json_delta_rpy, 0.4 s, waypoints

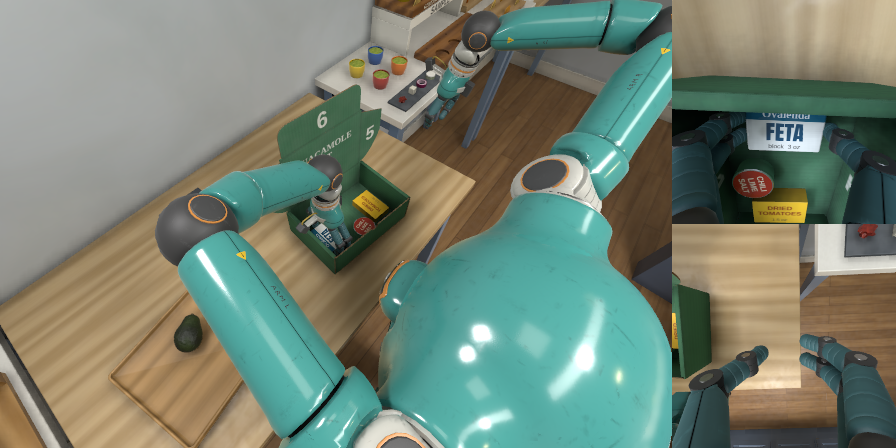R 378 -473 991, 19 0 -98, 1 -100 0, 34, tips 0 -26 145, 12 25 146, -12 25 147. L 411 -79 849, 0 -1 -100, 99 -13 0, 81, tips 0 51 145, 12 -47 147, -12 -47 147. Base. Camera 104 239 1564, 37 -42 -83, -76 -65 -1

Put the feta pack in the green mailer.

{"right": {"position": {"x": -0.1, "y": 0.0, "z": -0.1}, "thumb": {"thumb_x": 0.0, "thumb_y": -0.1, "thumb_z": 0.0}, "index": {"index_x": 0.0, "index_y": 0.1, "index_z": -0.1}, "middle": {"middle_x": 0.0, "middle_y": 0.5, "middle_z": -0.1}}, "left": {"position": {"x": -0.1, "y": -0.7, "z": -5.4}, "rotation": {"roll": -0.1, "pitch": -0.1, "yaw": 0.0}, "grip": 0.66, "thumb": {"thumb_x": 0.0, "thumb_y": 1.7, "thumb_z": -0.2}, "index": {"index_x": 0.0, "index_y": -1.6, "index_z": -0.1}, "middle": {"middle_x": 0.0, "middle_y": -1.6, "middle_z": 0.0}}, "base": {"forward": -0.1, "left": -0.1, "turn_left": 0.0}}
